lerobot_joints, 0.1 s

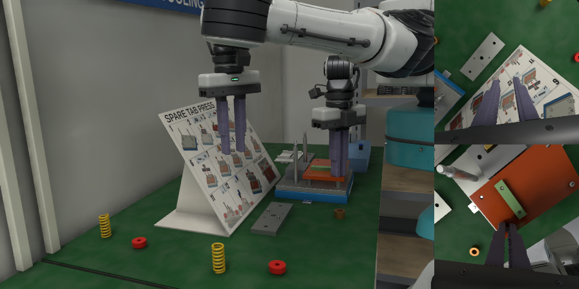R joints 90 -3 -98 111 -93 82 134, 260 73 76, 0 0 -100, -35 -94 0, 7. L joints 127 75 -120 122 101 -91 30, 361 340 178, 0 0 -100, 25 97 0, 26. Torso joints 334. Base. Camera -244 907 370, 74 -64 -22, -66 -75 -6
{"right_j1.pos": 90.3, "right_j2.pos": -2.6, "right_j3.pos": -98.5, "right_j4.pos": 110.7, "right_j5.pos": -92.9, "right_j6.pos": 82.1, "right_j7.pos": 133.9, "right_grip.pos": 6, "left_j1.pos": 127.1, "left_j2.pos": 75.2, "left_j3.pos": -119.8, "left_j4.pos": 121.9, "left_j5.pos": 101.0, "left_j6.pos": -90.6, "left_j7.pos": 29.6, "left_grip.pos": 20, "t1.pos": 334.3, "forward.pos": 0.0, "left.pos": 0.0, "turn_left.pos": 0.0}

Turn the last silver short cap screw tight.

{"right_j1.pos": 89.9, "right_j2.pos": -2.6, "right_j3.pos": -98.0, "right_j4.pos": 110.6, "right_j5.pos": -93.0, "right_j6.pos": 82.8, "right_j7.pos": 159.8, "right_grip.pos": 0, "left_j1.pos": 127.1, "left_j2.pos": 75.2, "left_j3.pos": -119.8, "left_j4.pos": 121.9, "left_j5.pos": 101.0, "left_j6.pos": -90.6, "left_j7.pos": 29.7, "left_grip.pos": 20, "t1.pos": 334.4, "forward.pos": 0.0, "left.pos": 0.0, "turn_left.pos": 0.0}
